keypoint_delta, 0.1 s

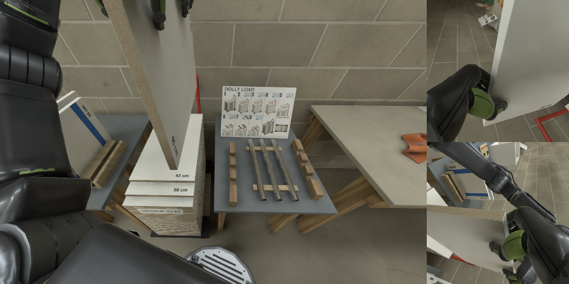R -96 25 269, 2 72 69, -100 0 3, 13, tips 16 33 124, 23 61 125, 5 62 126, -12 62 122, -28 59 110. L -88 25 499, 3 73 68, -100 0 5, 13, tips 17 -30 124, 22 -58 126, 5 -59 125, -12 -59 121, -28 -56 110. Base. Head 21 46. Camera 632, 0 72 69, 100 0 0

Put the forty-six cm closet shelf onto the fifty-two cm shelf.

R500498499487500500513500499t501529487i499487495m500489495r501495498 L500497498513499499487499501t500468486i498519492m500509495r500505498l500499500 B511465500
